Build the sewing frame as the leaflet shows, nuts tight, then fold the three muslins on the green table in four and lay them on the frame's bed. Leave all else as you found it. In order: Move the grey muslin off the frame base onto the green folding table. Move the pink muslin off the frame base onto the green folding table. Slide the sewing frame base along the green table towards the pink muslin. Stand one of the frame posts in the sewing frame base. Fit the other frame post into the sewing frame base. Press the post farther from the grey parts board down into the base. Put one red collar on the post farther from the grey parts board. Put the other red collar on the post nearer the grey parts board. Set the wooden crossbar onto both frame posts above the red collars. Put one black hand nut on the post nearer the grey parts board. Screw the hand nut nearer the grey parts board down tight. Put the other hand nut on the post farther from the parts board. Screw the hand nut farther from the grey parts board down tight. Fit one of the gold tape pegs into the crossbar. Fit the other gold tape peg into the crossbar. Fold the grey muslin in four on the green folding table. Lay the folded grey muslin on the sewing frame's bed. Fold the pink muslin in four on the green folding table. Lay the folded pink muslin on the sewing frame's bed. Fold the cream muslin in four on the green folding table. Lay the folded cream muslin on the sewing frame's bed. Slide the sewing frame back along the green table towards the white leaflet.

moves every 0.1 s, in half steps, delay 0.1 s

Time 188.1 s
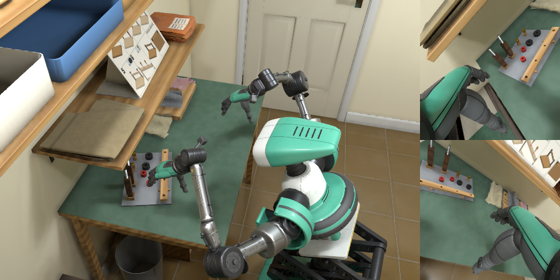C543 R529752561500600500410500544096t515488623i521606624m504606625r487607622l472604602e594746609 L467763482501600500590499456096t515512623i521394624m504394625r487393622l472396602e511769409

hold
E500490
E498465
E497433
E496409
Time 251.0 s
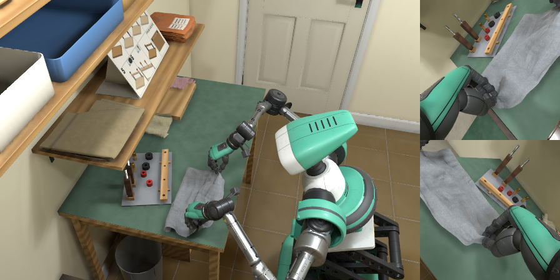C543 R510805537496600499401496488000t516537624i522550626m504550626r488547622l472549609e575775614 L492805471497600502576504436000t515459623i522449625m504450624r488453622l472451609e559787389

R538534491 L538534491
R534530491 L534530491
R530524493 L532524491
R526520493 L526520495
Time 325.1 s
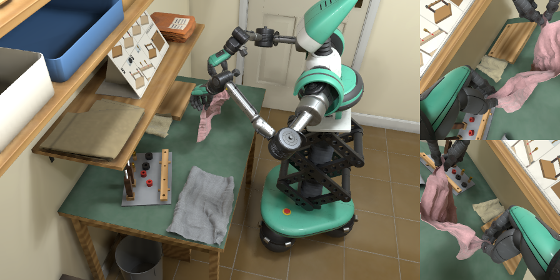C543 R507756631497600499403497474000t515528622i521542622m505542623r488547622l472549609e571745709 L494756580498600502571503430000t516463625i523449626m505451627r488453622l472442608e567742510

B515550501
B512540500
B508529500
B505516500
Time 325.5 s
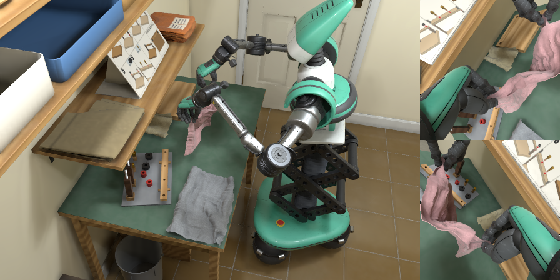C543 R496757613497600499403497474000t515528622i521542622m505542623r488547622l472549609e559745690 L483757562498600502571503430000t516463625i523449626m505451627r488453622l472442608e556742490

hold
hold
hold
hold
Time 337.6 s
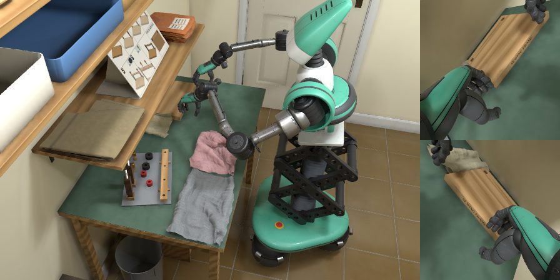C543 R495801687497600500400497491042t515518624i521575625m504575625r488575621l472578609e600755721 L480801632497600502579504439042t515482624i521425625m504425625r487425622l473422609e532771537

R472506504 L477506520500502498500
R464508506500496500500 L469508523
R461510508500496500500 L468510525500502500500
R461510508500496500500 L468510525500502500500
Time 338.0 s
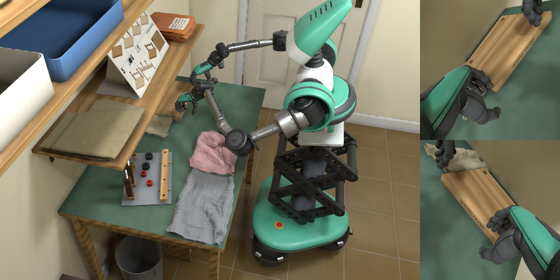C543 R490803688497600500401497490042t515518624i521575625m504575625r488575621l472578609e595756719 L476803635498600502579503439042t515482624i521425625m504425625r487425622l473422609e530770542

R460510506500496500500 L466508526500502500500
R460508506500496500500 L464508528500502500500
R461508508500496500500 L466508526500502500500
R461508510502496500500 L466508526500504500500
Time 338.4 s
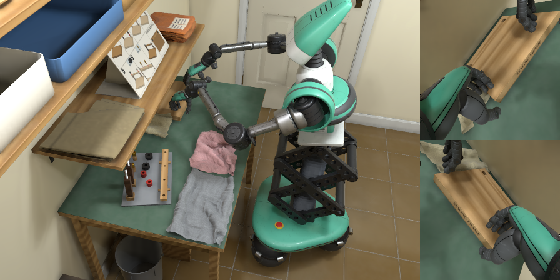C543 R482805690498600499401498487042t515518624i521575625m504575625r488575621l472578609e588757715 L469805641499600501578502437042t515482624i521425625m504425625r487425622l473422609e529768550

R463508510502496500500 L466508526
R461508510500496500500 L466508526
R459506511 L462504526500500502500
R461508510 L463506524
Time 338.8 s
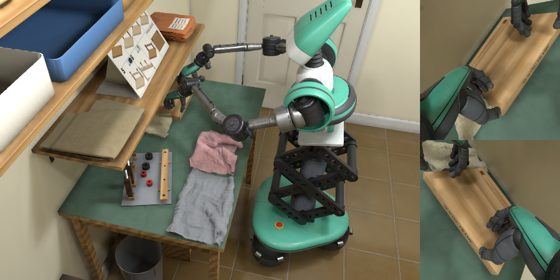C543 R474807692499600499401499484042t515518624i521575625m504575625r488575621l472578609e581758710 L462807646499600501577501436042t515482624i521425625m504425625r487425622l473422609e529765560

R475510506 L476508516
R490512504 L491512506
L498508500
R502502500
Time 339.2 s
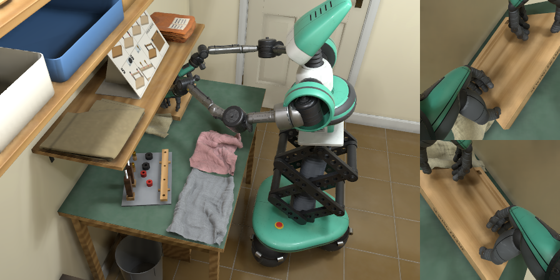C543 R468809693499600499401499483042t515518624i521575625m504575625r488575621l472578609e576758706 L456809650499600501577502436042t515482624i521425625m504425625r487425622l473422609e529762567

hold
hold
R500502500 L500502500
R500506500 L500506500
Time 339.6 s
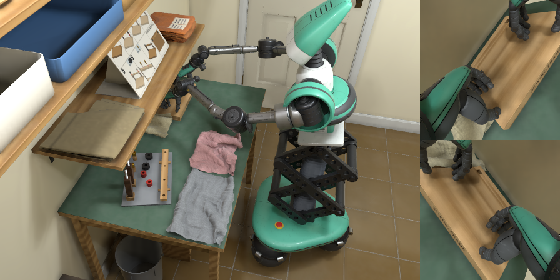C543 R468810693498600499401498483042t515518624i521575625m504575625r488575621l472578609e576759706 L456810650499600501577502436042t515482624i521425625m504425625r487425622l473422609e529762567

R500508500 L502508500
R500510500 L500510500
R500510500 L500510500
R502510500 L500510500
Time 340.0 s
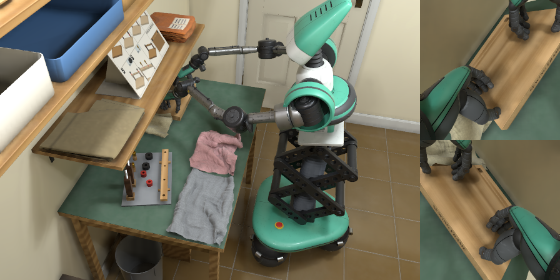C543 R468812693499600499401498483042t515518624i521575625m504575625r488575621l472578609e576759706 L456812650499600501577502436042t515482624i521425625m504425625r487425622l473422609e530763567

R502510500 L502510500
R500512500 L500512500t500499500
L500512500
Lt501500501
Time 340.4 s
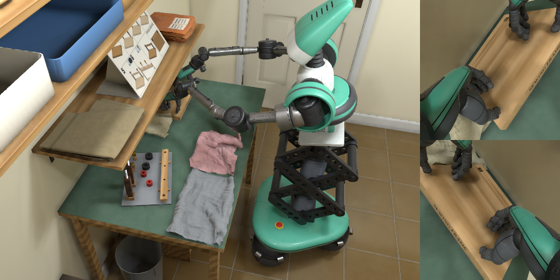C543 R468812693498600499401498483041t515519624i521575625m504575625r488575621l472578609e576760705 L457812650498600501577502436041t514481624i521425625m504425625r487425622l473422609e530763568

Rt501500501
R500512500
hold
R504512499 L504514497t502501500
R510514496 L510514496
R517514495t501498500 L517514495
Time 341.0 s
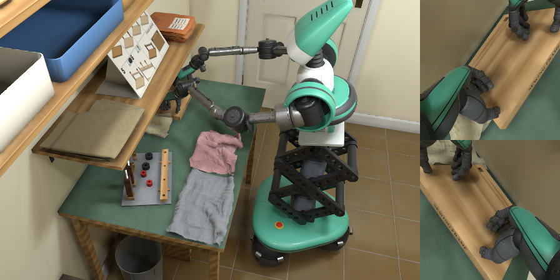C543 R469812693498600499401498483040t514520624i521575625m504575625r488575621l472578609e576760705 L457812650499600501577502436039t514479624i521425625m504425625r487425622l473422609e530763568

R523514494t503497501 L521514495t503504501
R527512494t504494501 L525512494t504507502
R527512492t504491502e525498518 L527512494t504509502e502512471
R527512494t504489501 L529512493t504511502
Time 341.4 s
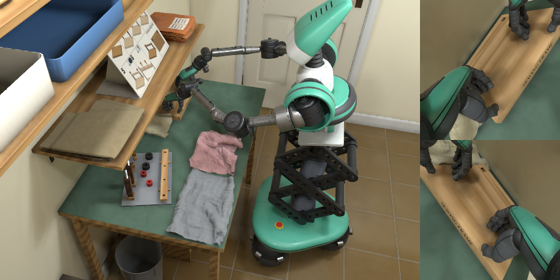C543 R473812692498600500401498483035t514525624i521575625m504575625r488575621l472578609e579760708 L461812648498600501577502436034t514475623i521425625m504425625r487425622l473422609e530766564

R527512494t504488501 L527514492t504512502
R527510494t501496500 L527514492t504512501
R527510494t499502500 L525510492t500502500
R527508494 L527510494t498497499
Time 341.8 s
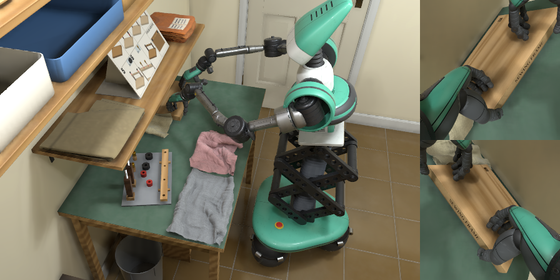C543 R478812691497600500401497483047t517515625i521576625m504577625r488575621l472578609e584760712 L466812647497600502577503436048t518487625i521424625m503423625r487425622l473422609e530768558

R525508494i500499500m500497500 L527510494t497495499m501503500
R521508495t499502499m500496500 L523510494i500501501
R517508495t499501500i500499501 L517510495497502496500i500502501m501504500
R512508498 L512510496
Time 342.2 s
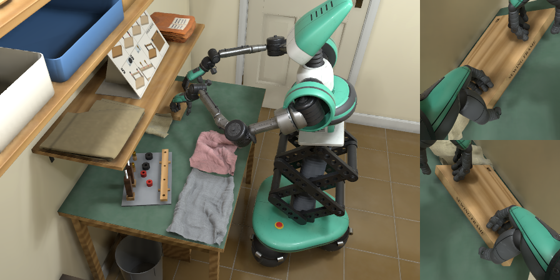C543 R482812689497600500401497483043t516518624i521575625m504577625r488575621l472578609e588760714 L470812646497600502577504436044t515482624i521422626m504425625r487425622l473422609e531770555

Rm500496500 Li500505500m499500500
Rm501500500 L504512499i500506499m500499500
R502510500m500501500 Li501507499
R502508500i501497499m500502500 L504510499i501508499m500499500
R502498500i501496499 L504498499
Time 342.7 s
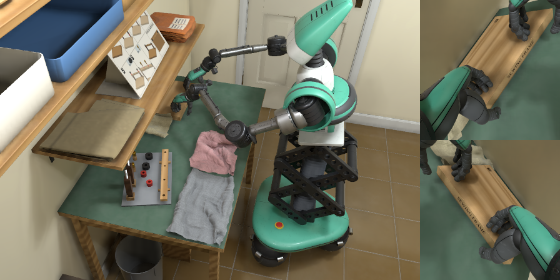C543 R482812689497600499401497484042t515518625i521577626m504574625r488575621l472578609e589760715 L470812646498600502577503436043t515482624i521421626m504426625r487425622l473422609e531770554

R504484499 L504486499i501508499
R502470500500500502500 L502472498i500506499
R502462500501504508500i500501500 L502464498500502502500i500499500
R502468498500508512500 L505468491503502504500i500496501
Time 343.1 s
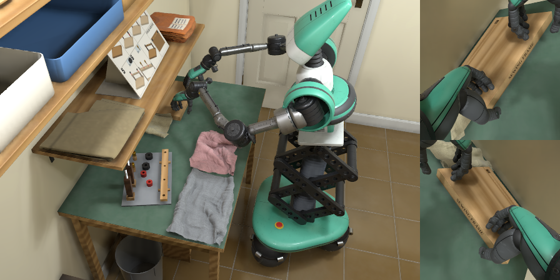C543 R483809689497600499401497484041t515518625i522573625m504575625r488575621l472578609e589759715 L471808646498600501576502435039t515482624i521430625m504425625r487425622l473422609e530769554

R501476496499510516500 L506474485505502503500i500495501
R499482492499510520500 L506480477505504503500
R498482490499512520500 L509484470505504503500
R496484486499512520500 L512484462503504506500
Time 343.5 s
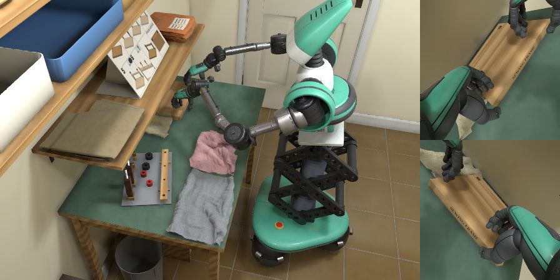C543 R482804688484599500402484491041t515518625i522574625m504575625r488575621l472578609e593758717 L472803642496600504575506434042t515482624i521425626m504425625r487425622l473422609e530769549

R493484483499512520500 L515484453503504506500
R493488481499512520500 L518488447505504503500
R491490479499512520500 L519490440505504503500
R488492478499512520500 L520492432505504503500e518500422
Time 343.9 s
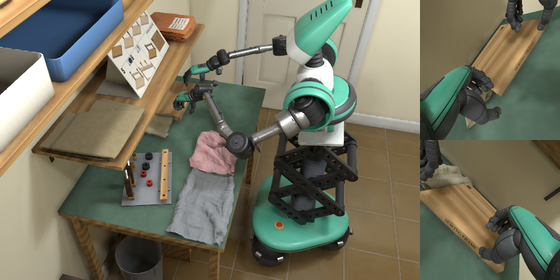C543 R480800685470595502405470500041t515518625i522574625m504575625r488575621l472578609e596761717 L475800633492599508573511432042t515482624i521425626m504425625r487425622l473422609e532771538

R488494476499512520500 L521492426505504503500e523494415
R486496474499510520500 L524496419503504504500
R486498474499510520500e493528483 L526496419503504504500
R488500476501510516500 L522498432502502502500
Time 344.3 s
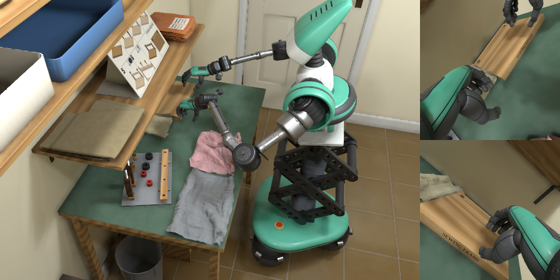C543 R477799680456590504410456507041t515518625i522574625m504575625r488575621l472578609e596766715 L479799617488599511570516431042t515482624i521425626m504425625r487425622l473422609e537771521

R491500483500508512500 L516500449502502502500
R494500491 L508500472
R498500498
hold
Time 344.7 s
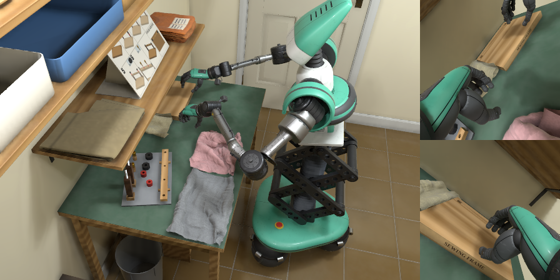C543 R475799677450587506414450511041t515518625i522574625m504575625r488575621l472578609e595771712 L482799608487598513569518430042t515482624i521425626m504425625r487425622l473422609e542769509

hold
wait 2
Rt504502500i500505500m500501500
Rt528515498i501520500m500513503r500505501l500501500
Rt548537486i502541493m500538501r499520501l497508499
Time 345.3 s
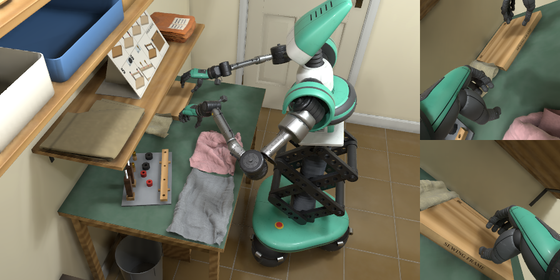C543 R475799677450587506414450511042t516518625i522575625m504575625r488575621l472578609e595771712 L482799608487598512569518430042t515482624i521425626m504425625r487425622l473422609e542769509

Rt549556469i504556478m500560490r497541496l493522494
Rt522565456i504547474m500556481r496554484l490536483
Rt496554460i503525482m501540477r497543481l491533480
Rt484532476i501508492l495520486
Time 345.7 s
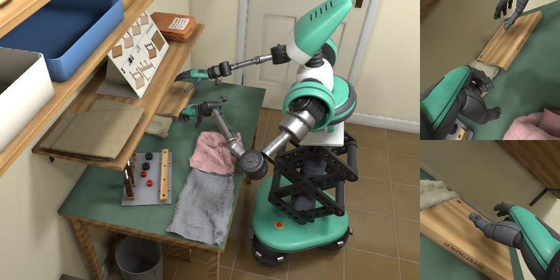C543 R475799677450587506414450511046t572571598i525632608m504633619r485615618l466599604e595771712 L482799608487598512569518430042t515482624i521425626m504425625r487425622l473422609e542769509

Rt493511491i500499501m500507493
Rt496502500i499483510m500492506r500498501l500501500
Rt502497503i497460512m500467515r501480510l501491506
Rt502496504i497450504m500447510r503458510l504472510
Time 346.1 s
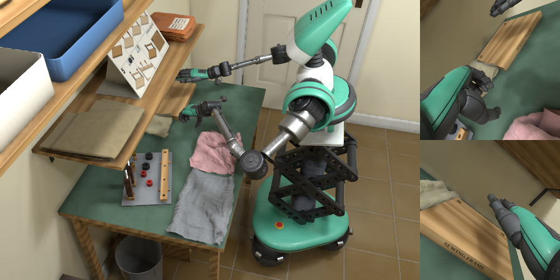C543 R475799677450587506414450511025t561602574i526636604m504649606r483638604l461619589e595771712 L482799608487598512569518430042t515482624i521425626m504425625r487425622l473422609e542769509

Rt503495504i498460494m500450500r503449500l506457504
Rt504496503i500481494m500468494r502461492l506461495
Ri500493496
Ri500497498m500493497
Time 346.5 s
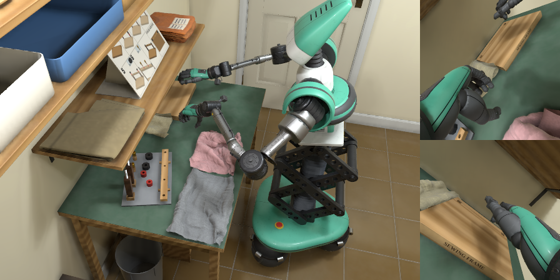C543 R475799677450587506414450511000t563597579i523583607m504591614r487584610l467577596e595771712 L482799608487598512569518430042t515482624i521425626m504425625r487425622l473422609e542769509

Rl500498498
R500498500 L500498500
L500496500
R500496500e497508507 Le494508499
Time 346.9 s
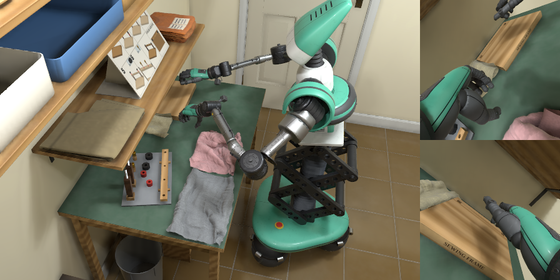C543 R475799677450587506414450511000t565596580i523580605m504584611r487578606l468569591e595771712 L482799608487598512569518430042t515482624i521425626m504425625r487425622l473422609e542769509

Re495516509 Le489518498
Re494522511 Le488526498
Re492522513 L498494500e486526498
R502496500e490526514 Le482530499
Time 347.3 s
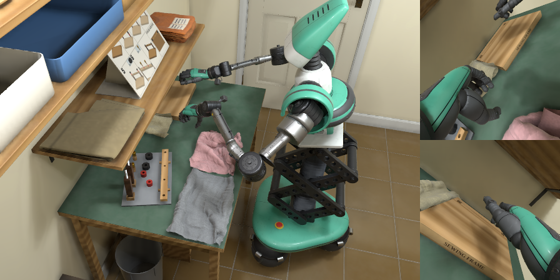C543 R475799677450587506414450511000t565596580i523580605m504584611r487578606l468569591e594773713 L481799608487598512569518430042t515482624i521425626m504425625r487425622l473422609e540772509

R502496500e488532516 Le480534499
Re486534516 Le476536502
Re486536514 Le474540502
Re484538515 Le474540504
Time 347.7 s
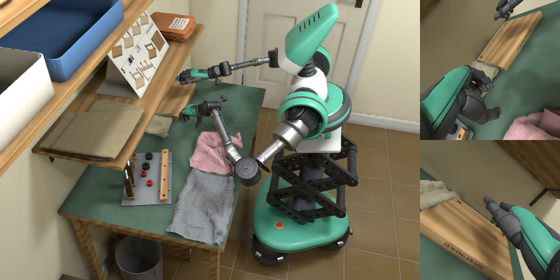C543 R475799677450587506414450511000t565596580i523580605m504584611r487578606l468569591e592780716 L482799608487598512569518430042t515482624i521425626m504425625r487425622l473422609e536779509

Re484538515 Le473540506
Re482538513 Le473540506
R500498502e482536513 Le473538508
Re484534511 L500500500e473534508
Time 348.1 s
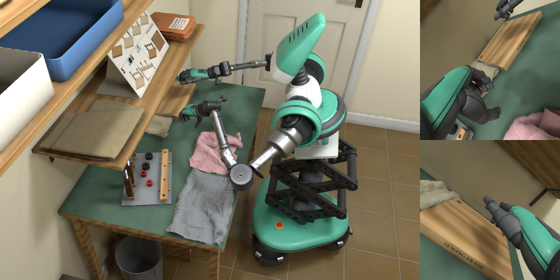C543 R475799677450587506414450511000t565596580i523580605m504584611r487578606l468569591e588788719 L482798608487598512569518430042t515482624i521425626m504425625r487425622l473422609e531787510

R502498500e483530509 Le477532508
R502500500e485526507 L500500500e479526507
Re489520506 Le483520507
R500502500 L500502500
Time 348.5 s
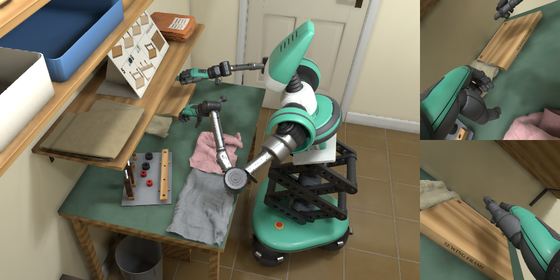C543 R475799677450587506414450511000t565596580i523580605m504584611r487578606l468569591e585794721 L481799608487598512569518430042t515482624i521425626m504425625r487425622l473422609e526794512

hold
L502500500
hold
hold
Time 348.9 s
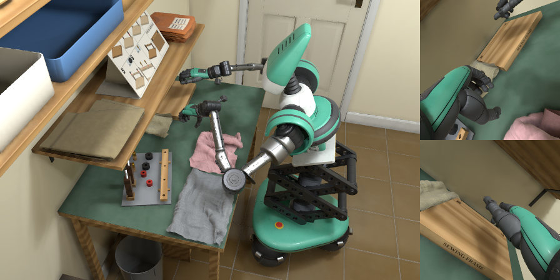C543 R475798677450587506414450511000t565596580i523580605m504584611r487578606l468569591e584795721 L481798608487598512569518430042t515482624i521425626m504425625r487425622l473422609e525795512

hold
hold
R492504501502498500500
R482508503502498498500
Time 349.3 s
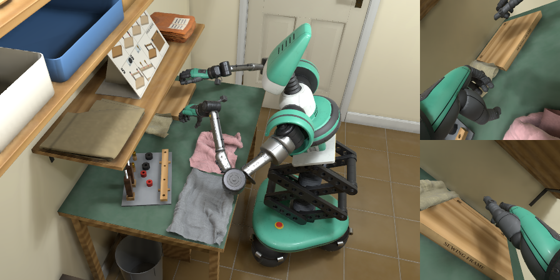C543 R475799677450587506414450511000t565596580i523580605m504584611r487578606l468569591e584795721 L481799608487598512569518430042t515482624i521425626m504425625r487425622l473422609e525795512

R468514503499496496500
R458516505499494494500
R452518506501494494500
R450518506501494494500
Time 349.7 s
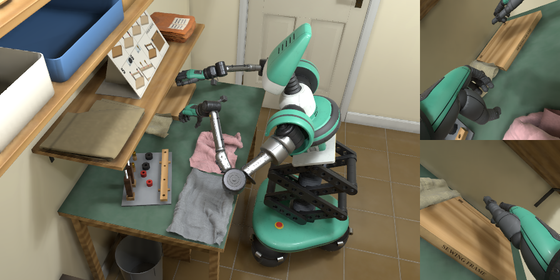C543 R469801678453588505412453509000t565596580i523580605m504584611r487578606l468569591e581796720 L481799608487598512569518430042t515482624i521425626m504425625r487425622l473422609e525795512

R448522506499492494500
R447518509499492494500
R447518509499494494500
R448516506501494494500
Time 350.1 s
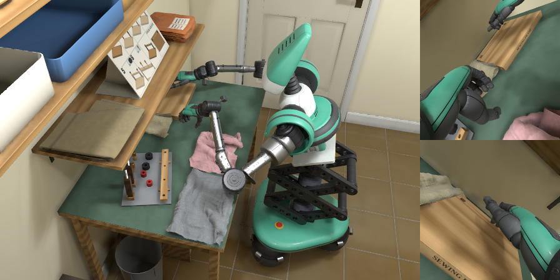C543 R458806679457590502410457504000t565596580i523580605m504584611r487578606l468569591e573796715 L481799608487598512569518430042t515482624i521425626m504425625r487425622l473422609e525795512

R448518506501494494500
R449516508499494496500
R449516508499494496500
R447516509
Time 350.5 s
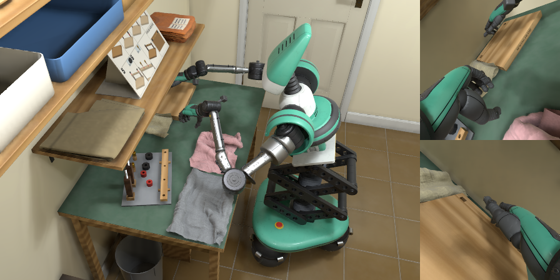C543 R447809681462592500408462500000t565596580i523580605m504584611r487578606l468569591e565795710 L481799608487598512569518430042t515482624i521425626m504425625r487425622l473422609e525795512

R446516507
R448516506
R449514508
R449514508
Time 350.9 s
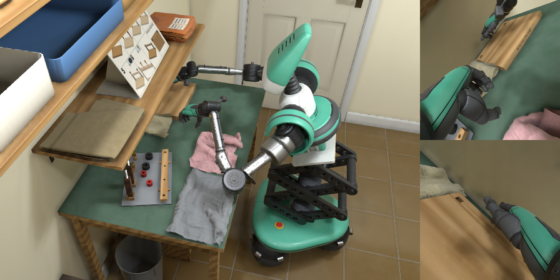C543 R436813682463593499407463498000t565596580i523580605m504584611r487578606l468569591e557794703 L481799608487598512569518430042t515482624i521425626m504425625r487425622l473422609e525795512

R449512508
R453512508
R463508508e471484468
R475504506e478488479
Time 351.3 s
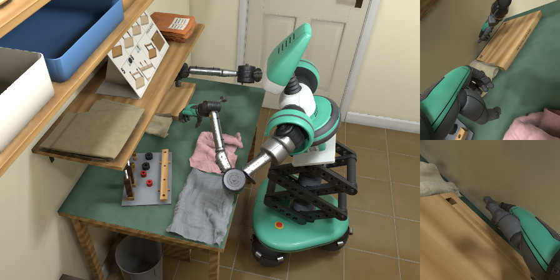C543 R426816684463593499407463498000t565596580i523580605m504584611r487578606l468569591e550790694 L481799608487598512569518430042t515482624i521425626m504425625r487425622l473422609e525795512

R487502504
hold
hold
R502500500
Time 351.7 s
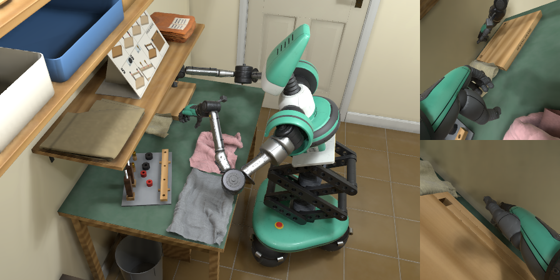C543 R422817685463593499407463498000t565596580i523580605m504584611r487578606l468569591e547788691 L481799608488598512569518430042t515482624i521425626m504425625r487425622l473422609e524796512

hold
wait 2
R502500500
hold
R500502500
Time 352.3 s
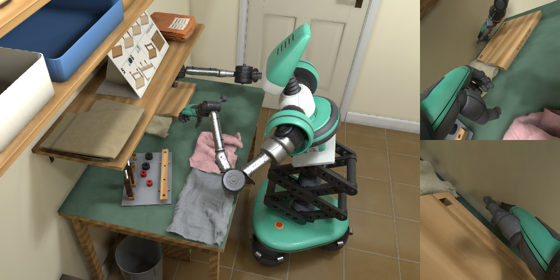C543 R423817685463593500407463498000t565596580i523580605m504584611r487578606l468569591e547788691 L481799608488598512569518430042t515482624i521425626m504425625r487425622l473422609e525796512

hold
hold
R500502500
R500506500
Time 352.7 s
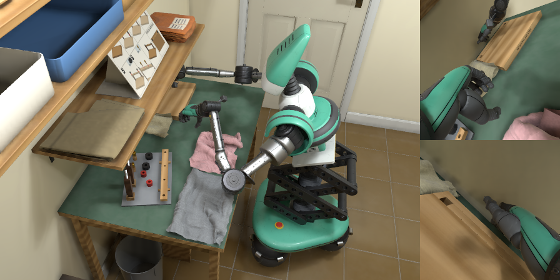C543 R422817685463593500407463498000t565596580i523580605m504584611r487578606l468569591e547789691 L481799608488598512569518430042t515482624i521425626m504425625r487425622l473422609e525796512

R500512500
R500514500
R500516500
R500514500
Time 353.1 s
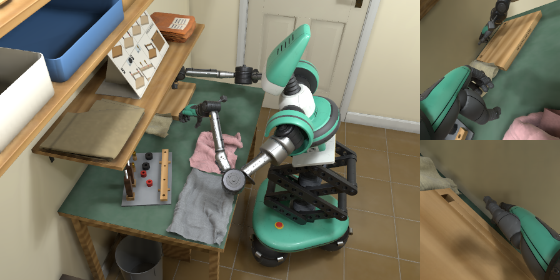C543 R422820685463593500407463498000t565596580i523580605m504584611r487578606l468569591e547789691 L481799608488598512569518430042t515482624i521425626m504425625r487425622l473422609e525796512

R500514500
R500514500
R500512500
R500510500
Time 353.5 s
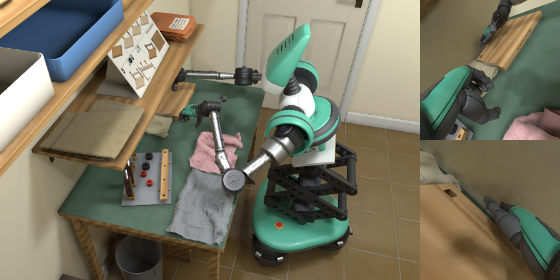C543 R422823685463593500407463498000t565596580i523580605m504584611r487578606l468569591e547790690 L481799608488598512569518430042t515482624i521425626m504425625r487425622l473422609e525796512

hold
hold
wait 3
R502498498
hold
